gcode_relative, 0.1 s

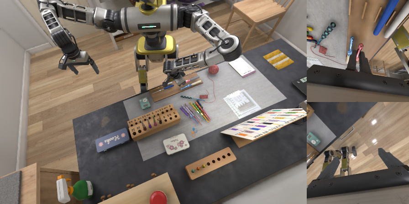R 323 -336 254, 0 0 -100, 0 -100 0, 110. L 249 191 45, -19 42 -89, -90 -43 -1, 10. Base. Camera 822 113 835, -47 -12 -87, -6 99 -10

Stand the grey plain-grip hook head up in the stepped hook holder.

T2 G91 G1 X9.5 Y-10.1 Z18.3 A-3.1 B-4.2 C2.4 S0.1
